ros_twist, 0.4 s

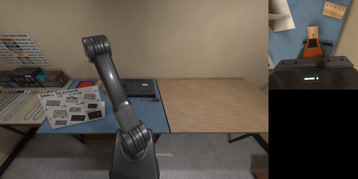R 635 290 247, 0 0 -100, 99 17 0, 42. Base. Head 0 45. Camera -86 2 757, 71 0 -71, 0 -100 0

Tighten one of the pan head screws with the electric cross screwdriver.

twist: {linear: {x: 0.062, y: -0.042, z: -0.008}, angular: {x: 0.01, y: -0.02, z: -0.40}}
gripper: {position: 0.032}
cmd_vel: {linear: {x: 0.000, y: 0.000}, angular: {z: 0.000}}
head: {pan: 0.00, tilt: 0.00}
